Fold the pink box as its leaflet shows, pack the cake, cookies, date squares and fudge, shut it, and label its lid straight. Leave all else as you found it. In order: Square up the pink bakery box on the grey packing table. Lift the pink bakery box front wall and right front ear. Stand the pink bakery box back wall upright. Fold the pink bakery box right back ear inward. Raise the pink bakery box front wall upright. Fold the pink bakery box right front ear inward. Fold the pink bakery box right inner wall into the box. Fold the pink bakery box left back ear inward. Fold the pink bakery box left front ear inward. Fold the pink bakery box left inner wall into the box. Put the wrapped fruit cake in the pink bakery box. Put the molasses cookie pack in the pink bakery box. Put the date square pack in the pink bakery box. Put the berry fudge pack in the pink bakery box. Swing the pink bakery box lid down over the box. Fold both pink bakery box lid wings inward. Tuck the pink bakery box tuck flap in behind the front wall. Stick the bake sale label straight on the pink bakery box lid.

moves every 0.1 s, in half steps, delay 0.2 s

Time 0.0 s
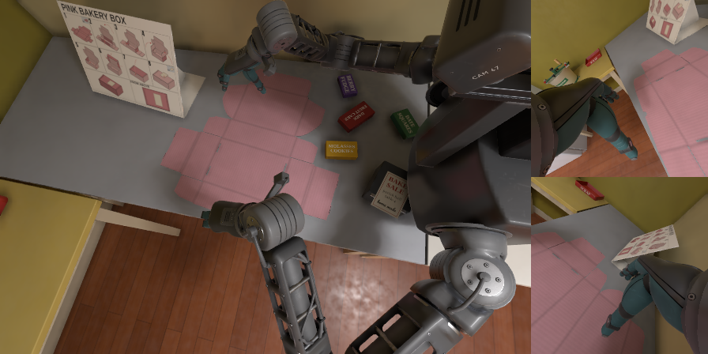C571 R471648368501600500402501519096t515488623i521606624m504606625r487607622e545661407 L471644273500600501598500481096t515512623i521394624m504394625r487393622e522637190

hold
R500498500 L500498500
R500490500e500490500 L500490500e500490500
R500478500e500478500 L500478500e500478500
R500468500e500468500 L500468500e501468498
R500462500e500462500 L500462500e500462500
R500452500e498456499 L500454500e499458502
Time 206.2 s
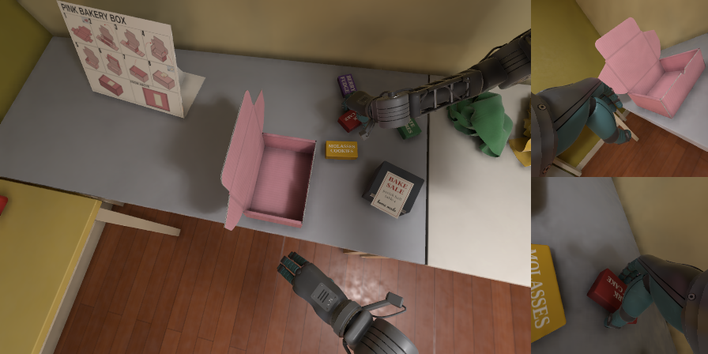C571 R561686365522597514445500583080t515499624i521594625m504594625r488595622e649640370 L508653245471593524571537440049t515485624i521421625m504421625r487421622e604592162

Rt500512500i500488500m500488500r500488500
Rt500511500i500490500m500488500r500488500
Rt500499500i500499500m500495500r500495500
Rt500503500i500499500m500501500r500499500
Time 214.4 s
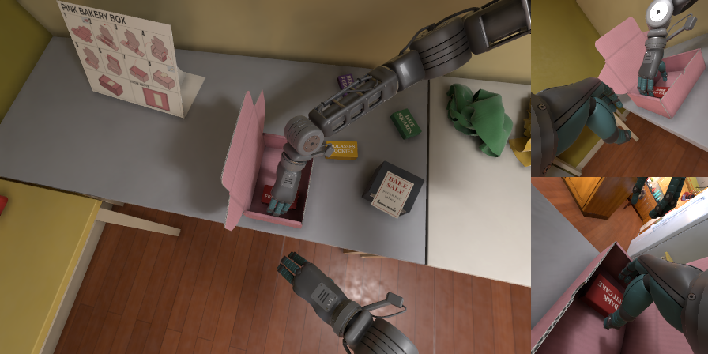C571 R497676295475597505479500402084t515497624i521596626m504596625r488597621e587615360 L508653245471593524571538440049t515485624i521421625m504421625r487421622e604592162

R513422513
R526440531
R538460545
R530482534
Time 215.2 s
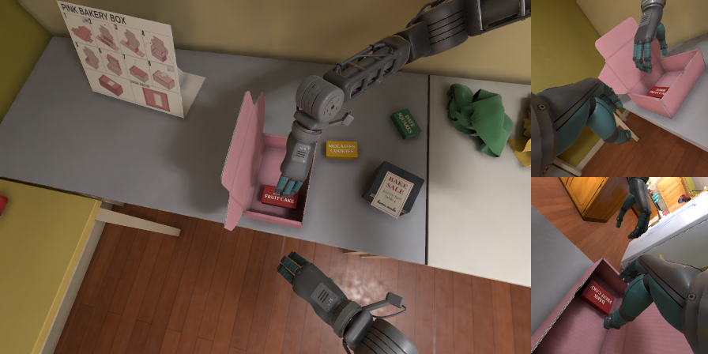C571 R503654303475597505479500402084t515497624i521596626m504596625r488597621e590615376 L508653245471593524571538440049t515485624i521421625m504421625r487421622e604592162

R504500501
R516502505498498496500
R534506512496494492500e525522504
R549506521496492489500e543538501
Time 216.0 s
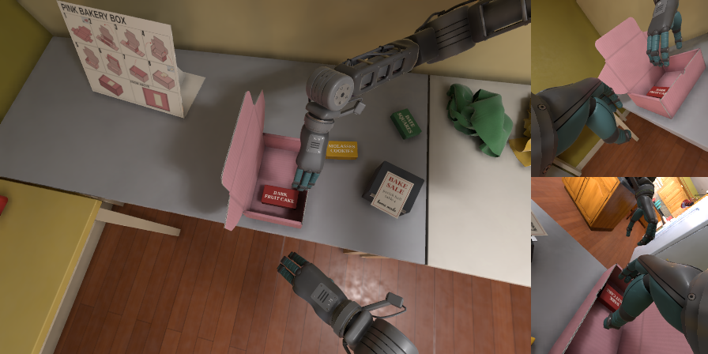C571 R516656309483599501485498401084t515497624i521596626m504596625r488597621e598622377 L508653245471593524571537440049t515485624i521421625m504421625r487421622e604592162

R583512576500494484500e577538502
R579512575500494487500e574532503
R571510569503496490500e566524501
R559508557505496491500e551516500
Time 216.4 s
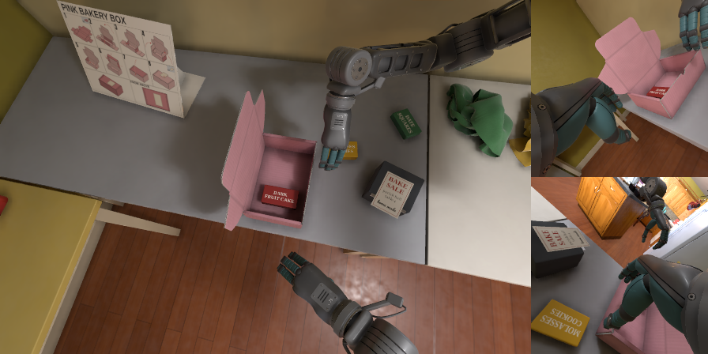C571 R537659326495600498491498400084t515497624i521596626m504596625r488597621e619633378 L508653245471593524571537440049t515485624i521421625m504421625r487421622e604592162

R540506539503498492500e533510500
R521504519501498496500e516506500
hold
R500500500
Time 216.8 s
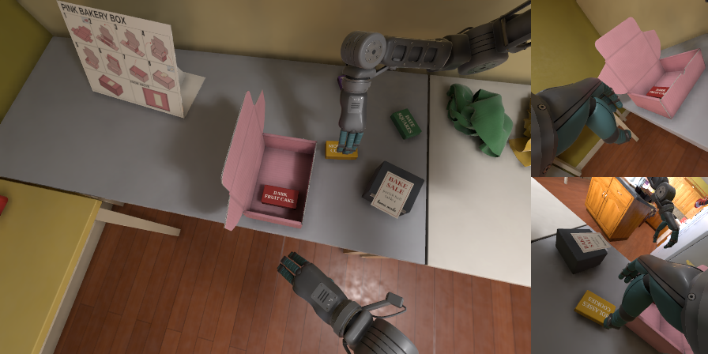C571 R546660335499600500492500400084t515497624i521596626m504596625r488597621e627636378 L508653245471593524571537440049t515485624i521421625m504421625r487421622e604592162

hold
hold
R506540499
R512578501
R514592501
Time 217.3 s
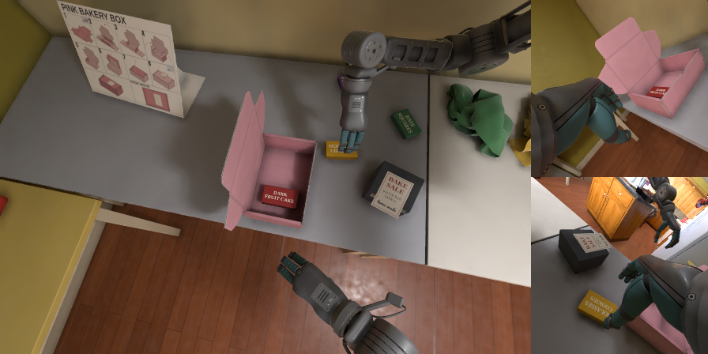C571 R546661335500600500493500400084t515497624i521596626m504596625r488597621e627636378 L508653245471593524571537440049t515485624i521421625m504421625r487421622e604592162

R510584500
R506572499
R503560500
R500534500e503502490
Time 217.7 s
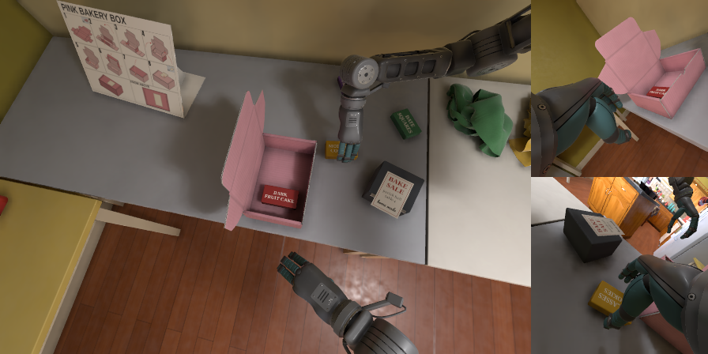C571 R549680335500600500493500400084t515497624i521596626m504596625r488597621e633637378 L508653245471593524571537440049t515485624i521421625m504421625r487421622e604592162

R500510500
hold
hold
hold
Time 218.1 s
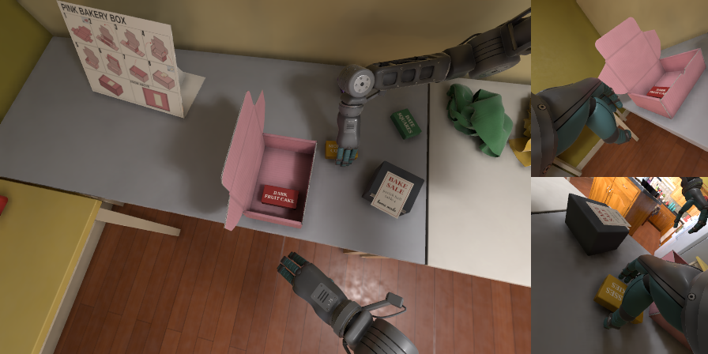C571 R549686335500600500493500400084t515497624i521596626m504596625r488597621e634638376 L508653245471593524571537440049t515485624i521421625m504421625r487421622e604592162

hold
Rt500512500i500489500m500488500r500488500
hold
Rt500511500i500489500m500488500r499488500
Rt500510500i500489500m500488500r499488500
Rt500510500i500489500m500489500r500489500
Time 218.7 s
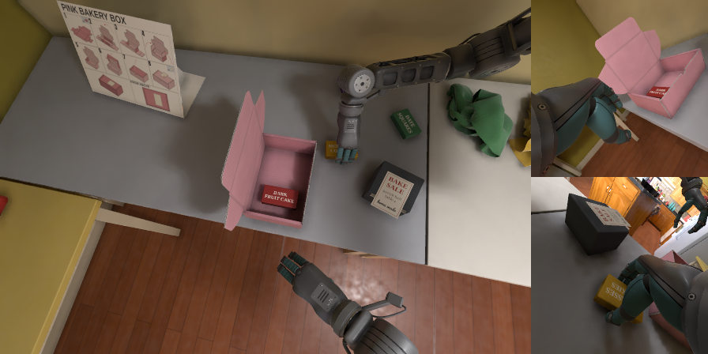C571 R549686335500600500493500400064t515507625i521587626m504586625r488586622e634638376 L508653245471593524571537440049t515485624i521421625m504421625r487421622e604592162

Rt500499500i500498500m500499500r500495500
Rt500504500m500501500
Rt500510499i500500499m500501499
Rt500512499i500496499m500498499r500498500
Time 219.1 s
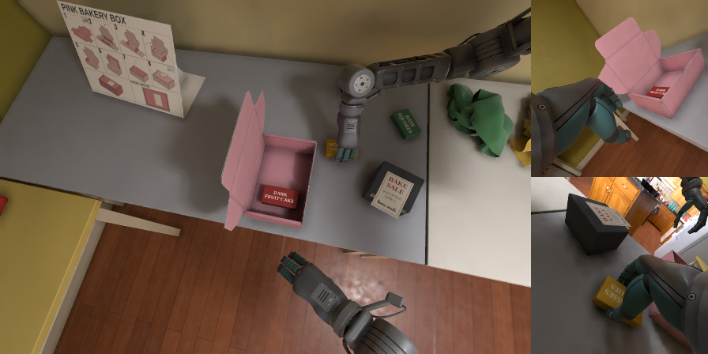C571 R549686335500600500493500400055t516510625i521580626m504580626r487578622e634638376 L508653245471593524571537440049t515485624i521421625m504421625r487421622e604592162

hold
Rt499511498i499492499m500494499
Rt499511499
hold
Rt500512499i500494500r501497499
hold
R500476500
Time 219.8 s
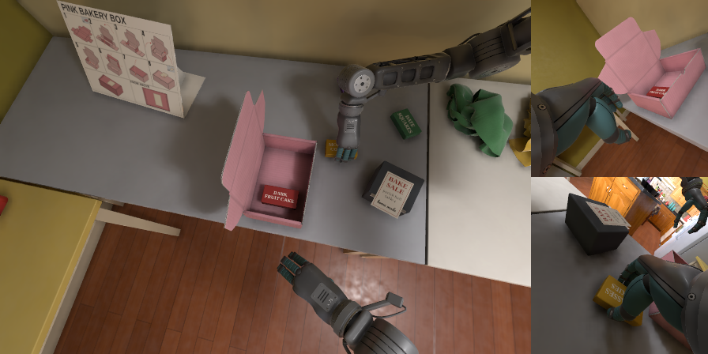C571 R549686335500600500493500400050t516513624i521579625m504579625r487578622e634638376 L508653245471593524571537440049t515485624i521421625m504421625r487421622e604592162

R500432500
R494400501
R490390500
R470406489501502498500e453494491
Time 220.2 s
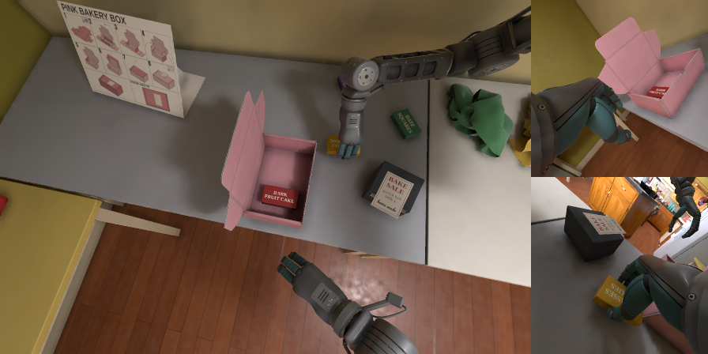C571 R549673335500600500493500400050t516513624i521579625m504578625r488578621e633637378 L508653245471593524571538440049t515485624i521421625m504421625r487421622e604592162

R439434477500506500500e429488480
R415462466500508500500e412474492
R403484464500508500500e408462504
R399498463500508500500e407452508
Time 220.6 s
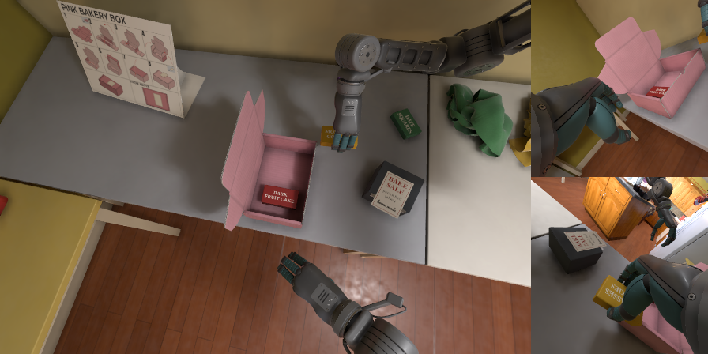C571 R537658331500600500489500401050t516513624i521579625m504578625r488578621e619634376 L508653245471593524571537440049t515485624i521421625m504421625r487421622e604592162

R399502461500508500500e407442508
R399502463499508502500e409436502
R398502465499508502500e414438480
R414524470499508502500e434454461
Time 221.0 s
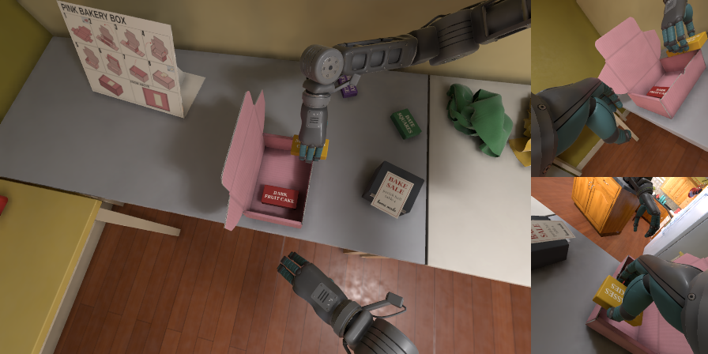C571 R515658322501600500483500401050t516513624i521579625m504578625r488578621e598621377 L508653245471593524571537440049t515485624i521421625m504421625r487421622e604592162

R445562479
R475594490
R492608497500502503500
R500596500
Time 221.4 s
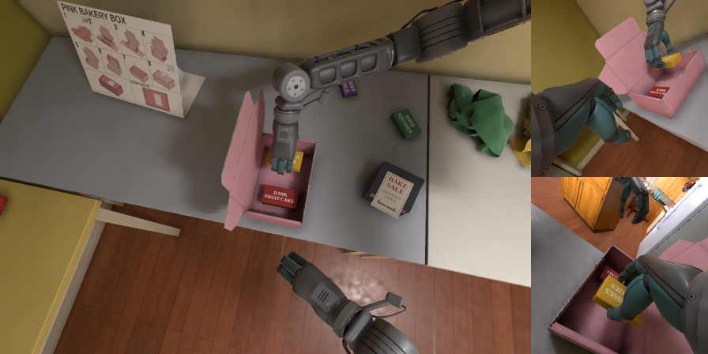C571 R502669318501600500480500402050t516513624i521579625m504578625r488578621e587614368 L508653245471593524571537440049t515485624i521421625m504421625r487421622e604592162

R503570500
R500540500
hold
hold
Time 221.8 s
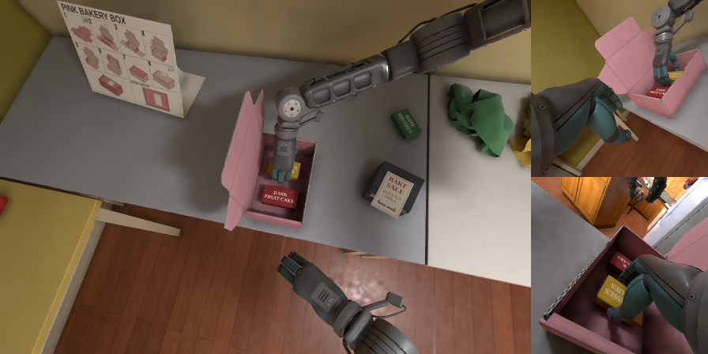C571 R502685318500600500479500402050t516513624i521579625m504578625r488578621e587615363 L508653245471593524571537440049t515485624i521421625m504421625r487421622e604592162

hold
R500502500
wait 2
Rt499506500i500497500m500498500r500499500
Rt499500500i500499500m500499500r499500500
Rt500498500i500502500m500502500r500502500
Rt500496500i500504500m500504500r500505500
Rt500491500i500511500m500512500r501512500
Rt500488500i500513500m500513500r500514500
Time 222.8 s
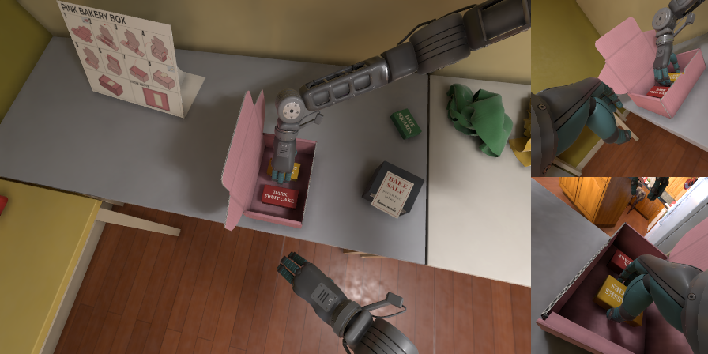C571 R502685318500600500479500402055t516511625i521581625m504580625r487580621e587615363 L508653245471593524571537440049t515485624i521421625m504421625r487421622e604592162

Rt499492500i500510500
Ri500504500
hold
hold
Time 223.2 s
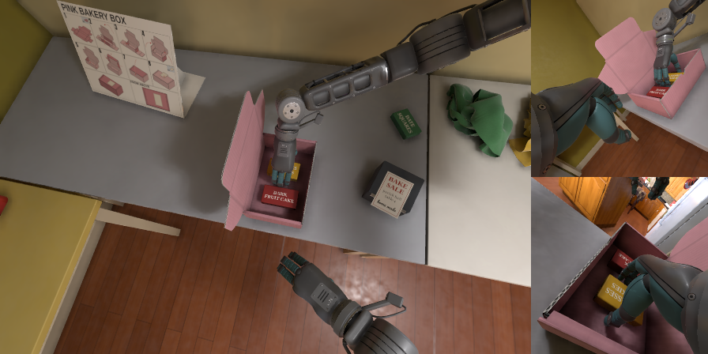C571 R502686318500600500479500402077t515500625i521593626m504592625r487593621e587615363 L508653245471593524571537440049t515485624i521421625m504421625r487421622e604592162

Rm501502500
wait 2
Rm500502500
R500480500
R500446500
R500424500
R500416500m500499500
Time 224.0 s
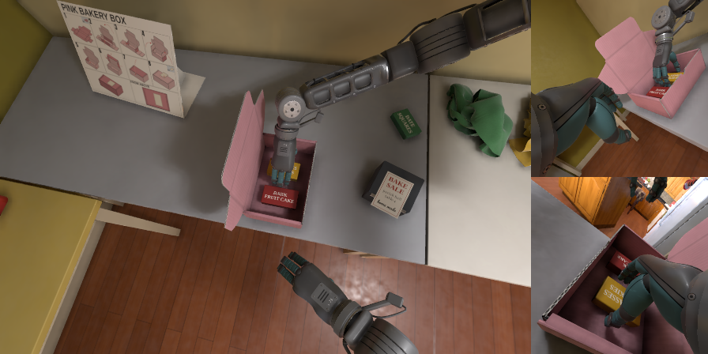C571 R502682318500600500479500402078t515500625i521593626m504594625r487593621e587615363 L508653245471593524571537440049t515485624i521421625m504421625r487421622e604592162

R503416502
R507418508
R518430522
R535450543
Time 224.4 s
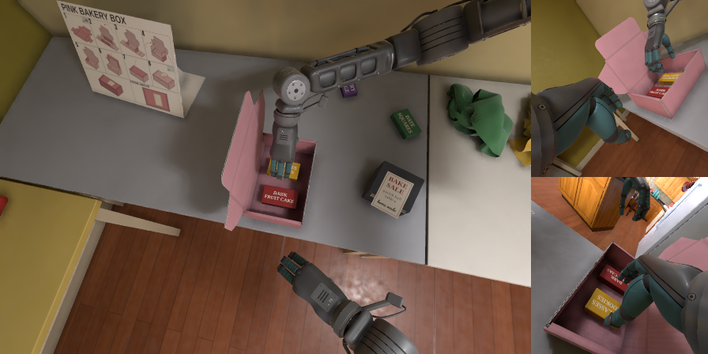C571 R502662318499600500479500402078t515500625i521593626m504593625r487593621e589615371 L508653245471593524571538440049t515485624i521421625m504421625r487421622e604592162

R536474541
R519490521
hold
hold
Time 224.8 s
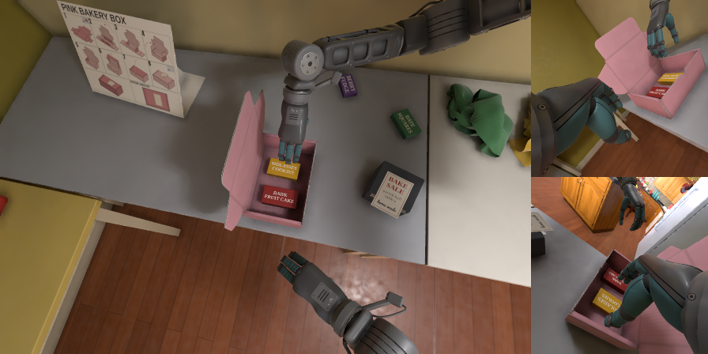C571 R508655325499600500479500402078t515500625i521593626m504593625r487593621e593617378 L508653245471593524571537440049t515485624i521421625m504421625r487421622e604592162

hold
hold
R503500500498502499500
R506500502496506499500
R511502506493510499500e523520500
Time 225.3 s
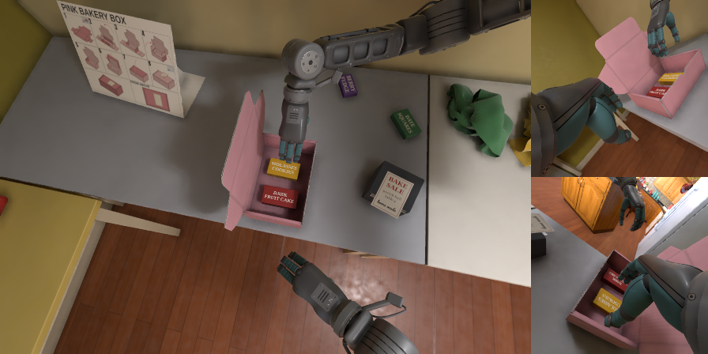C571 R508654325500600500479500402078t515500625i521593626m504593625r487593621e593617378 L508653245471593524571537440049t515485624i521421625m504421625r487421622e604592162

R514502511492514501500e534530496
R519502518490520500500e545536495
R522502530488526499500e555540495
R526504544488532499500e565544492
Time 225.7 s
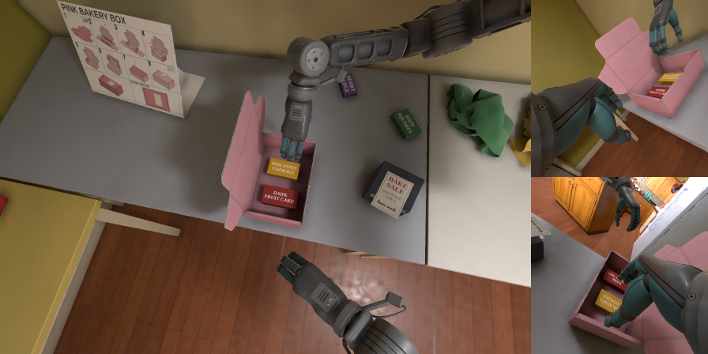C571 R511654327499600494470494405078t515500625i521593626m504593625r487593621e601623378 L508653245471593524571537440049t515485624i521421625m504421625r487421622e604592162

R531506560491536498500e575544493
R539510577491542498500e580542492
R545514592492546497500e589538491
R555518605497548495500e591532491
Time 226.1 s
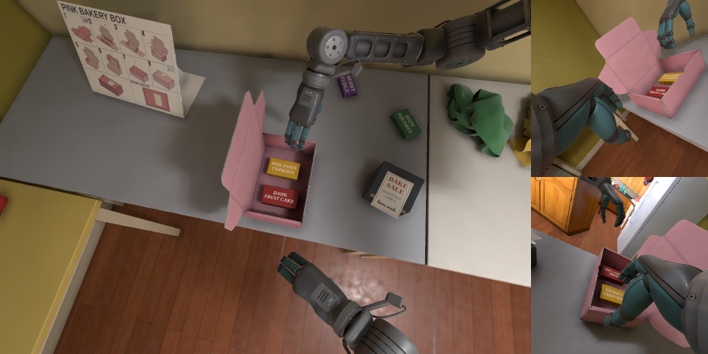C571 R516655336498599487450488414078t515500625i521593626m504593625r487593621e612630377 L508653245471593524571537440049t515485624i521421625m504421625r487421622e604592162

R563516614502548494500e593526489
R572516618505548494500e593520489
R578514618508546493500e589514491
R580512612511544493500e583508492
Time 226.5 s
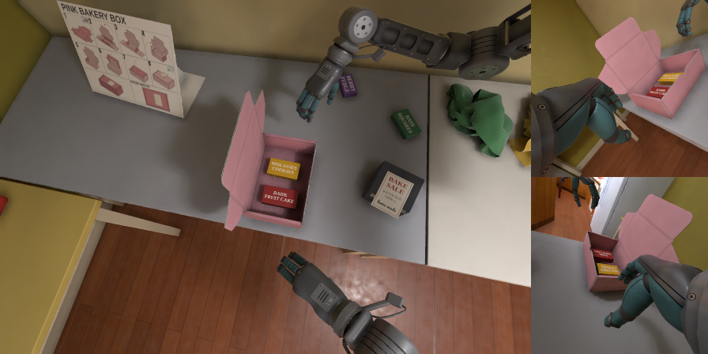C571 R528658358496599486423488437078t515500625i521593626m504593625r487593621e632638375 L508653245471593524571537440049t515485624i521421625m504421625r487421622e604592162

R579506600511540493500e575502493
R574502587511534493500e566498494
R564500571509526495500e553496494
R549498551508520496500
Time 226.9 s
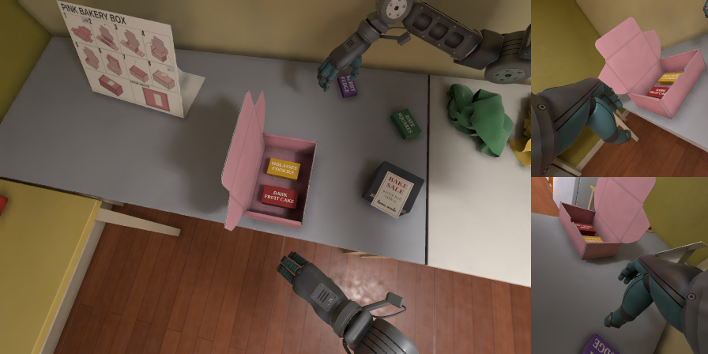C571 R546661382497600493406495466078t515500625i521593626m504593625r487593621e650640373 L508653245471593524571538440049t515485624i521421625m504421625r487421622e604592162

R532498533507514498500
R516498515504506498500
R503500505
hold
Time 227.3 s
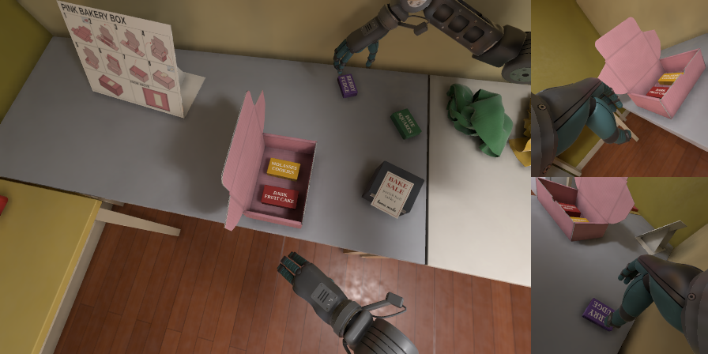C571 R557660395499600499402499482078t515500625i521593626m504593625r487593621e660639372 L508653245471593524571537440049t515485624i521421625m504421625r487421622e604592162

hold
R501500498
L510500513500506500500t500511501i500489500m500489500r500489500
L531502538496520502500t500516501i500484500m500484500r500484500
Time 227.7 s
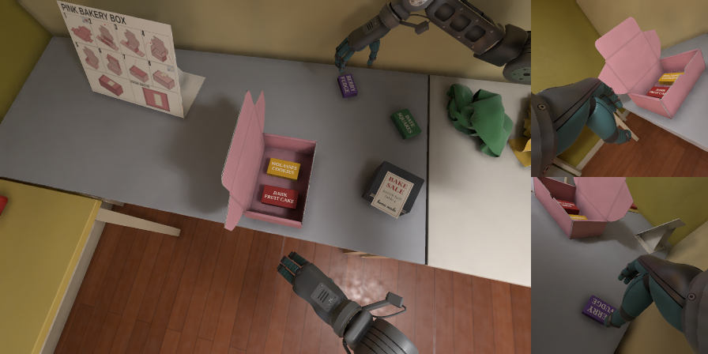C571 R557660395500600500402500482078t515500625i521593626m504593625r487593621e660639372 L508653245471593524571537440049t515485624i521421625m504421625r487421622e604592162

L546504554492530501500t500515500i500486500
L551504561492534501500
L553504562494536501500
L553502562494536501500
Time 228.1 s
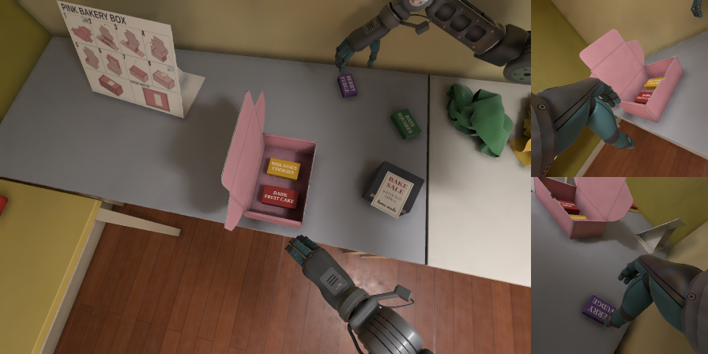C571 R558660395500600500402500482078t515500625i521593626m504593625r487593621e660639372 L517654255475594525557535426080t515500625i521406625m504406626r487405622e600590162

L552502564493534499500
L552504564492534501500
L553504562492534501500
L553504562494534501500
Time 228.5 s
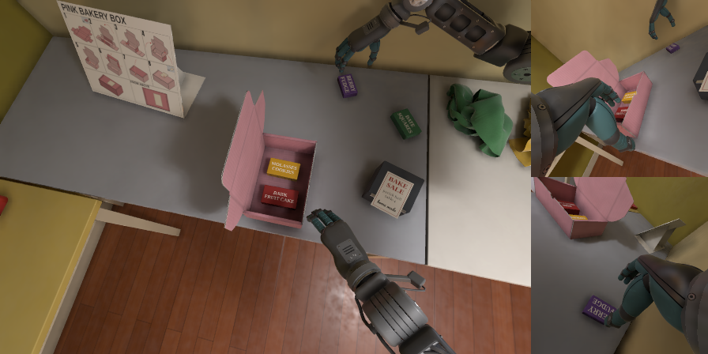C571 R558660395500600500402500482078t515500625i521593626m504593625r487593621e660639372 L527654268480595526538531413081t515501624i521405625m504405625r487405622e597591164

L550504562494536501500
L550504562492536501500
L552504564492534501500
L552504564493534499500
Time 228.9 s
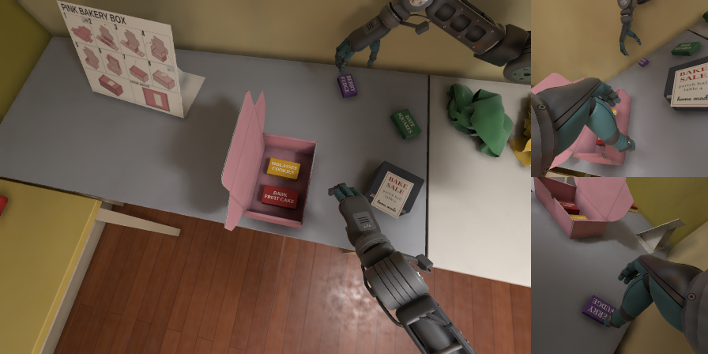C571 R558660395500600500402500482078t515500625i521593626m504593625r487593621e660639372 L539655281486596525513527405081t515501624i521405625m504405625r487405622e593598169

L552504564493534499500
L550504562493534502500
L553504562493534502500
L553504562493534499500
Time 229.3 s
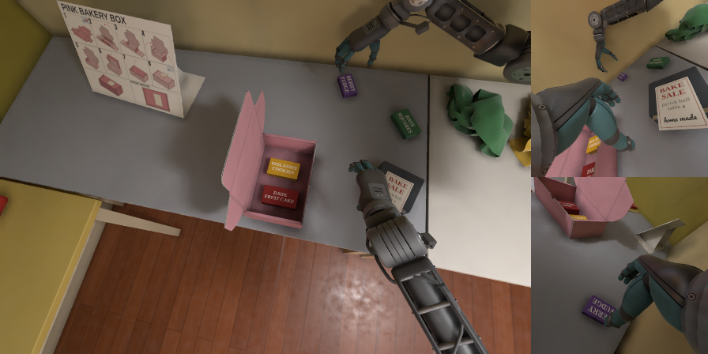C571 R558660395500600500402500482078t515500625i521593626m504593625r487593621e660639372 L552656297491597522484520403081t515501624i521405625m504405625r487405622e585607181

L552502564493534499500
L552502564492534501500
L550504562492534501500
L552504564494534501500
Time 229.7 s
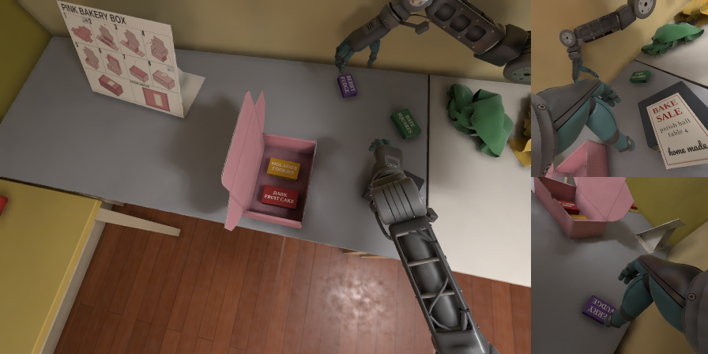C571 R558660395500600500402500482078t515500625i521593626m504593625r487593621e660639372 L562657309495598518463515409081t515501624i521405625m504405625r487405622e579612191

L552504564494534501500
L552504564492534501500
L552502564492534501500
L552502564493534502500
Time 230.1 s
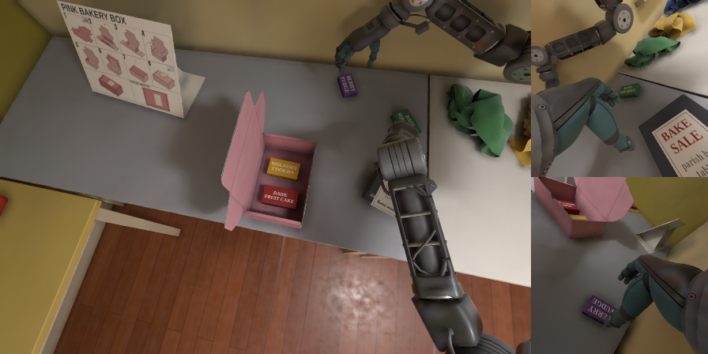C571 R558660395500600500402500482078t515500625i521593626m504593625r487593621e660639372 L574658322498599513440510421081t515501624i521405625m504405625r487405622e572617208

L553504562494534501500e480496594
L553504562493534499500
L552504564492534501500
L553502565493534502500
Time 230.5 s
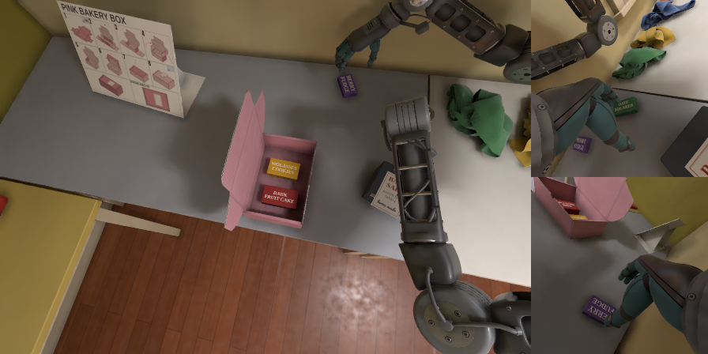C571 R558660395500600500402500482078t515500625i521593626m504593625r487593621e660639372 L585659336500600508421505439081t515501624i521405625m504405625r487405622e567617228

L553502565493534502500e505480603
L553504562493534499500e501466605
L542502551494528501500e504468585
L520500526
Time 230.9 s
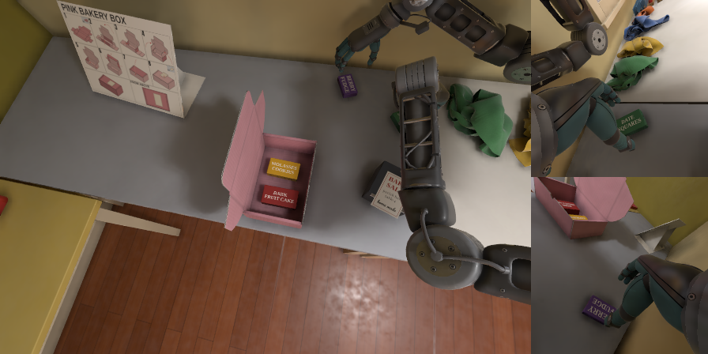C571 R558660395500600500402500482078t515500625i521593626m504593625r487593621e660638372 L599660351501600501407501464081t515501624i521405625m504405625r487405622e567612257

L506500505500504500500
hold
hold
R501540498500502500500e523492516 L502542501500498500500
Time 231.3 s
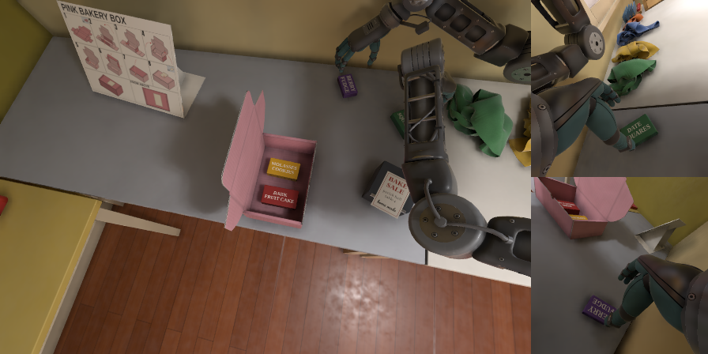C571 R558660395500600500402500482078t515500625i521593626m504593625r487593621e660638372 L601660354500600500404500471081t515501624i521405625m504405625r487405622e568610262

R504580498e533492510 L503580502
R508592499 L509592502500498500500
R504584495500502500500 L504584498
R502574497e515494510 L501572498
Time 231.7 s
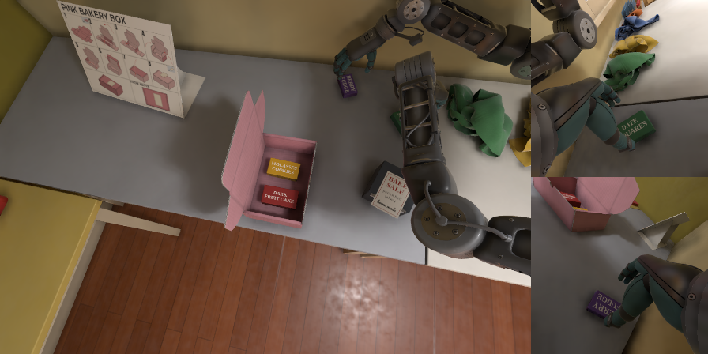C571 R558671395500600500402500483078t515500625i521593626m504593625r487593621e664637373 L602671355500600500405500470081t515501624i521405625m504405625r487405622e570613263

R501560498e513492523 L503558500
R500534503e507494513 L500534503
hold
hold
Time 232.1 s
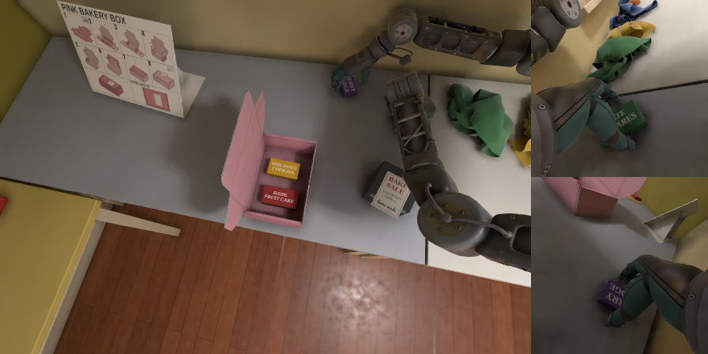C571 R559686395500600500401500484078t515500625i521593626m504593625r487593621e667637374 L603685355500600500405500469081t515501624i521405625m504405625r487405622e576617264

hold
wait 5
Rt500511500i500489500m500488500r500488500 Lt500487500i500512500m500512500r500511500
hold
Rt500510500i500489500m500488500r500488500 Lt500488500i500511500m500512500r500511500
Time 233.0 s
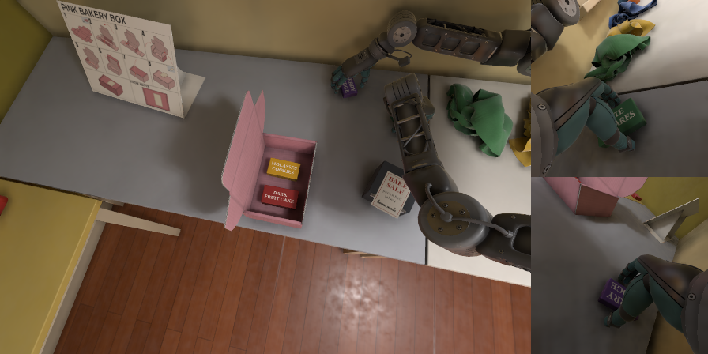C571 R559686395500600500401500484077t515500625i521593626m504593625r487593621e667636375 L602686355500600500405500469081t515501624i521406625m504406625r487405622e576618264

Rt500509500i500489500m500488500r500488500 Lt500489500i500511500m500512500r500512500
Rt500509500i500489500m500490500r500490500 L500498500t500499500i500503500m500504500r500507500
Rt500509500i500495500m499500500r500495500 Lt500498500m500499500
Rt500499500m500499500r501500500 Lt500492499i500501499m500498499
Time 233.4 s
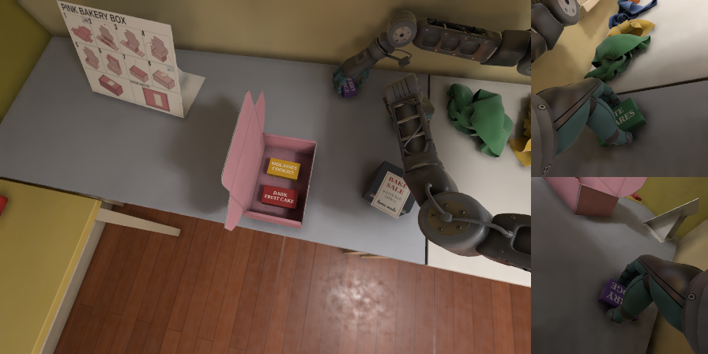C571 R558686395500600500401500484052t515512625i521580626m504579626r487579622e667636375 L602686355500600500405500469054t515488624i521419626m504420626r487418622e576618264

Rt500504499i500498499m500499499r500499500 Lt500489499i500503499m500500499r500502499
Rt500508499i500494499m500496499 L500500500t500491499
Rt500511498i500494499m500496499 Lt500489499i500508500m500505500
hold
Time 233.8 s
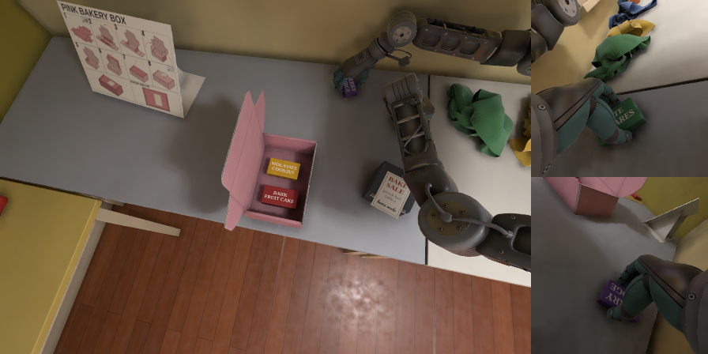C571 R559686395500600500401500484047t515513625i521575625m504576625r488575622e667636375 L602686355500600500405500469052t516486624i521420625m504419625r487421622e576618264

Rt500512498i500492499m500495499 Li500508500r501502500
Rr500498500
Lt500488499
Rt500512499 Lr500502500
R500492500 L500476500
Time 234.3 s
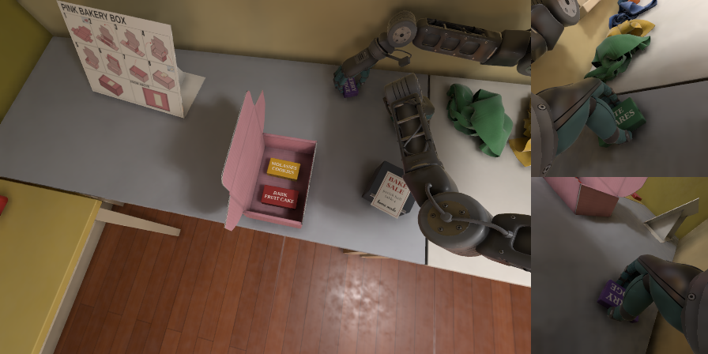C571 R559686395500600500401500484044t515514624i521574625m504574625r487574622e667636375 L602686355500600500405500469051t516486624i521421626m504421626r488422622e576618264

R500480500 L499434502
R499472502 L496404502
R499470502 L494394498500498500500e463470489
R498470499 L477408487500492500500e460472476
